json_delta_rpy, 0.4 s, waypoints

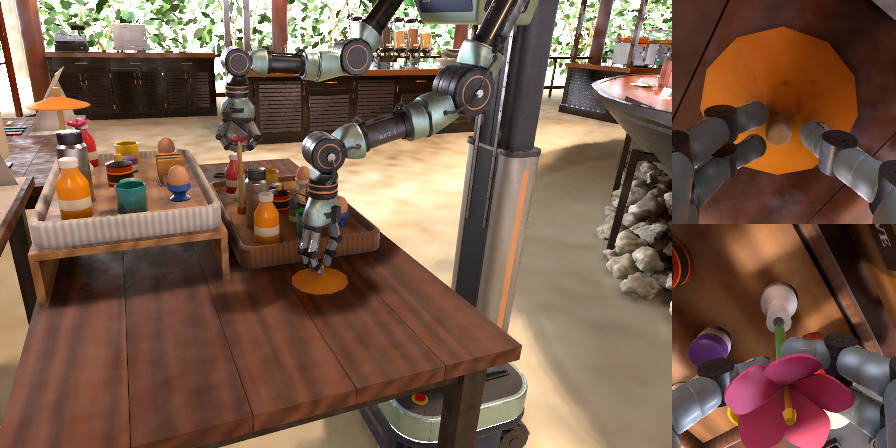R 581 -225 933, 1 -3 -100, 87 -49 2, 3, tips 0 -13 129, 12 7 130, -12 7 130. L 502 233 800, 0 0 -100, -86 -52 0, 20, tips 0 19 146, 12 -18 147, -12 -18 147. Base. Camera 817 1112 1259, -34 -86 -37, -93 36 3

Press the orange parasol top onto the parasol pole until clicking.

{"right": {"position": {"x": -2.6, "y": 1.3, "z": -3.3}, "rotation": {"roll": -3.0, "pitch": -1.0, "yaw": 0.0}, "grip": 0.00, "thumb": {"thumb_x": 0.0, "thumb_y": 1.7, "thumb_z": -1.1}, "index": {"index_x": 0.0, "index_y": -0.7, "index_z": -0.4}, "middle": {"middle_x": 0.0, "middle_y": -1.3, "middle_z": -0.7}}, "left": {"position": {"x": -0.1, "y": 0.0, "z": 0.1}, "grip": 0.00, "thumb": {"thumb_x": 0.0, "thumb_y": -8.1, "thumb_z": 0.0}, "index": {"index_x": 0.0, "index_y": 9.4, "index_z": 0.1}, "middle": {"middle_x": 0.0, "middle_y": 7.8, "middle_z": 0.0}}}
